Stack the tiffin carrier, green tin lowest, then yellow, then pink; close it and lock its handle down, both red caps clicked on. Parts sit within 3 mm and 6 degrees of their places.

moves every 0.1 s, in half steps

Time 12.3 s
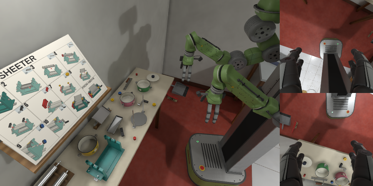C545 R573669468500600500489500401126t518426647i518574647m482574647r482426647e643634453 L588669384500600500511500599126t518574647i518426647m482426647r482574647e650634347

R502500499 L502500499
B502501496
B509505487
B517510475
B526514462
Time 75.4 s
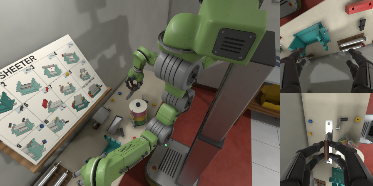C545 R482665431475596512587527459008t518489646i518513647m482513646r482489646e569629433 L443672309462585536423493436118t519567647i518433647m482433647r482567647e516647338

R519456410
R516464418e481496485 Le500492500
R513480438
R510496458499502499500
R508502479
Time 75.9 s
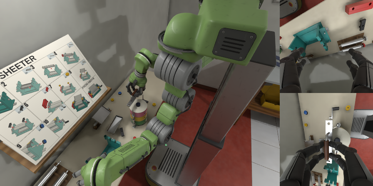C545 R486657409477597512587526458008t518489646i518513647m482513646r482489646e565628429 L443672309462585536423493436118t519567647i518433647m482433647r482567647e516646338

R504500496
hold
hold
R517502495
R529508489501498499500
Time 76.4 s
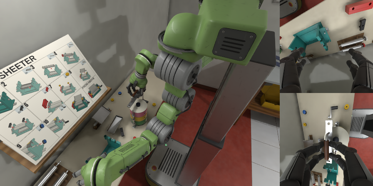C545 R486657408477597511587526458008t518489646i518513647m482513646r482489646e566628429 L443672309462585536423493436118t519567647i518433647m482433647r482567647e516646338

R526512489
R517516495500500497500
R510518499
R504520502
R501520501
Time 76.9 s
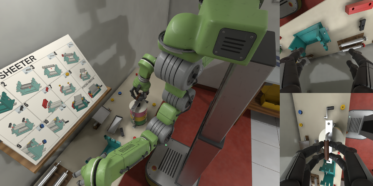C545 R491662406478597512588525458008t518489646i518513647m482513646r482489646e569630430 L443672309462585536423493436118t519567647i518433647m482433647r482567647e516646338

R501520501
R503520500
R503520500t500511495i500482492m500485493r500516493
R504512502t500504499i500494498m500495498r500506498
Rt500499500i500501500m500501500r500499500
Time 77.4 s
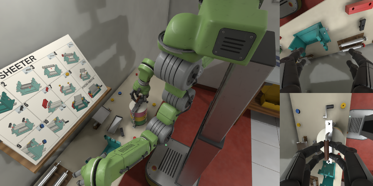C545 R491668406478597512588525458009t518488646i518513647m482513646r482488646e570633430 L443672309462585536423493436118t519567647i518433647m482433647r482567647e516646338

R503500500t500499500i500501500m500501500
Rt500498500i500501500m500501500r500498500
Rt500498500i500502500m500502500r500498500
Rt500495500i500505500m500505500r500495500
Ri500504499
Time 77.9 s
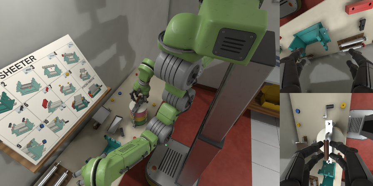C545 R491668406478597512588525458016t518485647i518516647m482516646r482485647e570633430 L443672309462585536423493436118t519567647i518433647m482433647r482567647e516646338

Rm500502500
hold
hold
hold
R506478500
R506458494t500497500i500502500m500503500r500497500
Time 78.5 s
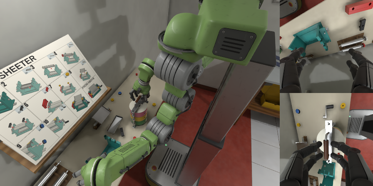C545 R491666405478597512588524458022t518481647i518519646m482519646r482481647e569632430 L443672309462585536423493436118t519567647i518433647m482433647r482567647e516646338

R492454474497504497500
R479462451493506496500i500502500
R465494431492506494500
R460530417492508491500
R460550414492510488500
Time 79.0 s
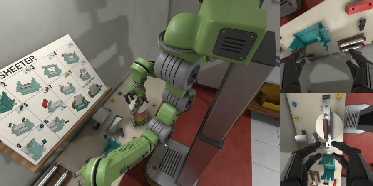C545 R485662391484598508586518453026t518479647i518521646m482522646r482479647e556628422 L443672309462585536424493436118t519567647i518433647m482433647r482567647e516646338

R467562419493510487500
R476574426493512487500
R489582433493510487500
R501590446493508490500
R512598458493506496500
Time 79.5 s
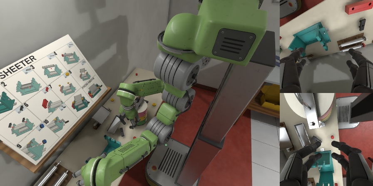C545 R479683371498600505583504444027t518479647i518521646m482522646r482478647e543633411 L443672309462585536424493436118t519567647i518433647m482433647r482567647e516646339

R516600468493504498500
R516594476492504500500
R514576486
R509554495496502501500
R504528499
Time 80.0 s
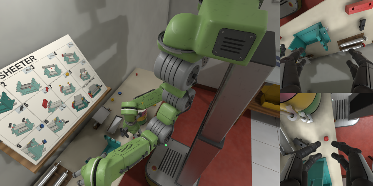C545 R482704365500600501581501442027t518479647i518521646m482522646r482478647e544640410 L443672309462585536423493436118t519567647i518433647m482433647r482567647e516646338

hold
hold
hold
R501514501
R501528501
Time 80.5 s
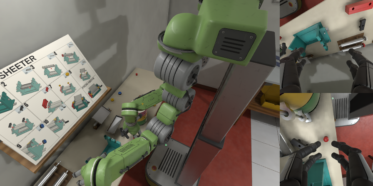C545 R482708365499600500581500441027t518479647i518521646m482522646r482478647e544641410 L443672309462585536423493436118t519567647i518433647m482433647r482567647e516646338

R501534501
R501532501t500504500i500498500m500498500r500503500
R501530501t500506500i500495500m500496500r500505500
R503526500r500505500
R503514500t500506500i500495500m500496500r500505500
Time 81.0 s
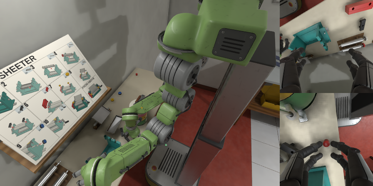C545 R482716365500600500581500441018t518484647i518518646m482519646r482482647e544642410 L443672309462585536423493436118t519567647i518433647m482433647r482567647e516646338

Rt500506500i500495500m500496500r500505500
Rt500501500i500499500m500496501r500505500
Ri500500499m500496501r500506500
Ri500500499m500495500r500506500
Rm500494500r500506500
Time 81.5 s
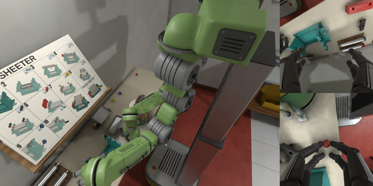C545 R482717365499600500581500441016t518485647i518517646m482513647r482490647e544642410 L443672309462585536423493436118t519567647i518433647m482433647r482567647e516646338

Rm500494499r500506499
R501496501m500494499
R501482501m500494500r500503500
R503462503t500505498i500495498m500495498r500505498
R501438507t500511496i500487495m500488494r500513494
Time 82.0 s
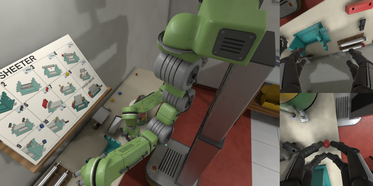C545 R482713365499600500581500441016t518486647i518517646m482507647r482494647e544642410 L443672309462585536423493436118t519567647i518433647m482433647r482567647e516646338

R500420511500498500500t500516493i500479491m500481489r500520488
R498408518501496499500i500479491m500481489r500521488
R498404524501496499500i500478491m500481489
R496404528501494499500
R495406532501492499500m500481490
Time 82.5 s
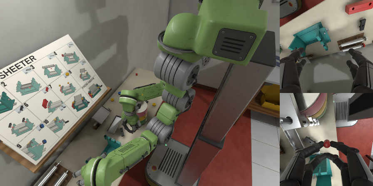C545 R481689370499600500583500444012t518488646i518516646m482506646r482496646e545637413 L443672309462585536423493436118t519567647i518433647m482433647r482567647e516646338

R496408537501490499500i500479491
R499410542501490499500
R504420548501488499500
R507434551501488499500
R507462543501490499500
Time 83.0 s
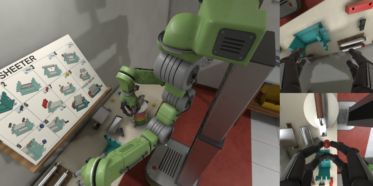C545 R480666382499600500588500453012t518488646i518516646m482506646r482496646e546627417 L443672309462585536423493436118t519567647i518433647m482433647r482567647e516646338

R505488531501490499500
R504500518e507488507 Le499502499
hold
hold
hold
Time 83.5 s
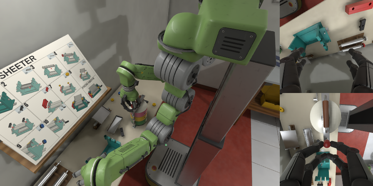C545 R481665386500600500590500456012t518488646i518516646m482506646r482496646e547625419 L443672309462585536423493436118t519567647i518433647m482433647r482567647e516646338

R501512501
R500524500497500500500
R500526500
R501524501
R501518501
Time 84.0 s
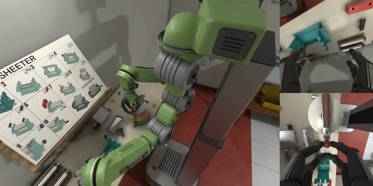C545 R480670386500600499590499456012t518488646i518516646m482506646r482496646e547628419 L443672309462585536423493436118t519567647i518433647m482433647r482567647e516646338

R503514500
hold
hold
hold
hold
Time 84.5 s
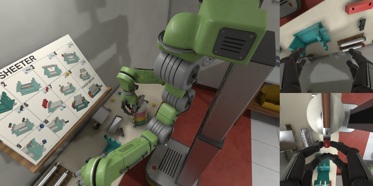C545 R480672386500600499590499456012t518488646i518516646m482506646r482496646e547630419 L443672309462585536423493436118t519567647i518433647m482433647r482567647e516646338

R501506501t500521489i500469484m500472482r500529481
R501512501t500520490i500471486m500473484r500527483
Rt500507497i500490496m500490495r500510495
Rt500499500i500501500m500501500r500499500
R504500502t500498500i500502500m500502500r500498500
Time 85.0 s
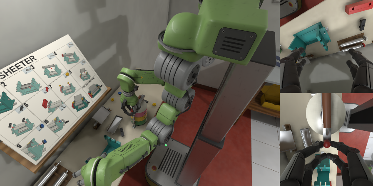C545 R480674386500600499590499456014t519487646i518517646m482507646r482494646e547630419 L443672309462585536423493436118t519567647i518433647m482433647r482567647e516646338

Rt500498500i500502500m500502500r500498500
Rt500498500i500502500m500502500r500498500
Rt500494500i500506500m500507500r500493500
Rm500510500r500488500
Rt500497500i500503500
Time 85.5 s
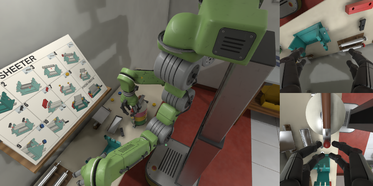C545 R481674386500600499590499456026t519481646i518523646m482515646r482486646e548631420 L443672309462585536423493436118t519567647i518433647m482433647r482567647e516646338

Ri500500501m500506501
R503496500i500497501r500497501
R503486500i500496500
R503476500501500501500i500497500
R506472500
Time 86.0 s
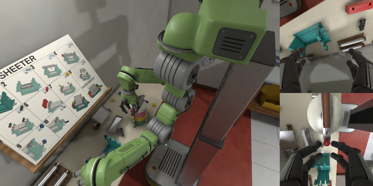C545 R481671386500600500590500456023t519481646i518520646m482519647r482481647e547629419 L443672309462585536423493436118t519567647i518433647m482433647r482567647e516646338

R506474500
R504484499
hold
hold
Rt500502500i500497500m500497500r500504500
Rt500504500i500495500m500495500r500506500
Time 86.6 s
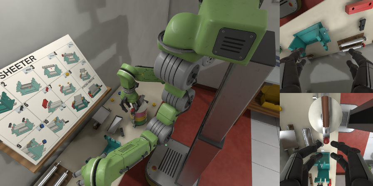C545 R481668386500600500590500456020t519482646i518518647m482518647r482482647e547627419 L443672309462585536423493436118t519567647i518433647m482433647r482567647e516646338

Rt500504500i500495500m500495500
Rt500504500i500495500m500494500r500506500
Rt500504500i500495500m500494500r500506500
Rt500504500i500495500m500494500r500506500
Rt500504500i500495500m500494500r500506500
